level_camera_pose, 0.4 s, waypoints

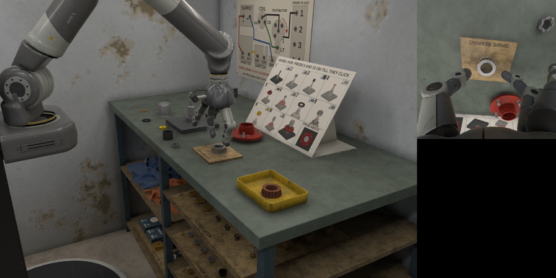R 30 419 1174, 0 100 -1, -46 1 89, 66, tips 0 -46 176, 30 125 156, 0 44 178, -30 124 157. Base. Camera 484, 0 35 94, 100 1 0
R508605543500600499454501589066t500500500i500500500m500500500r500500500 B500500500

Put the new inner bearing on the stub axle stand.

R507606545500600500454500589067
